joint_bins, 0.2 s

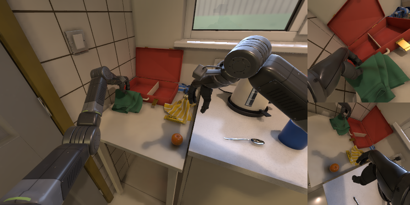R joints 93 20 -59 92 67 -89 30, 541 -6 1051, 0 0 -100, 82 57 0, 46, tips 15 17 124, 24 77 125, 6 78 125, -10 40 66, -21 39 60. L joints 71 22 2 51 27 -69 -21, 737 407 943, 24 -2 -97, -97 9 -24, 4, tips 14 -34 124, 23 -52 126, 6 -54 125, -10 -43 56, -22 -42 51. Torso joints 226. Base. Head 17 29. Camera 136 29 1330, 78 26 -57, 30 -95 -3

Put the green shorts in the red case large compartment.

128 128 128 128 128 128 128 121 128 128 128 128 128 128 128 128 128 128 128 128 128 128 128 132 127 128 121 128 133 126 0 128 128 128 128 128 128 128 128 128 128 128 128 128 128 128 128 128 128 128 128 128
